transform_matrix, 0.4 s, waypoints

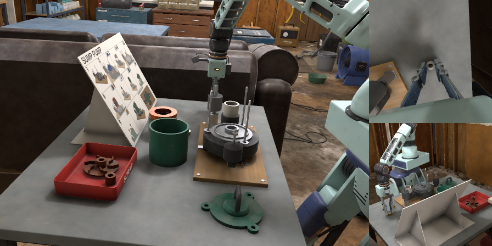R 330 -490 22, 0 -1 -100, -18 -98 1, 24. Base. Camera 572 711 481, -10 -91 -40, -99 9 5
matrix: 0.983 -0.182 -0.001 0.330 -0.182 -0.983 -0.008 -0.490 0.001 0.008 -1.000 0.022; gripper: 0.024
base: 0.000 0.000 0.000

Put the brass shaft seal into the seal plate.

matrix: 0.983 -0.182 -0.001 0.330 -0.182 -0.983 -0.008 -0.490 0.000 0.008 -1.000 0.024; gripper: 0.014
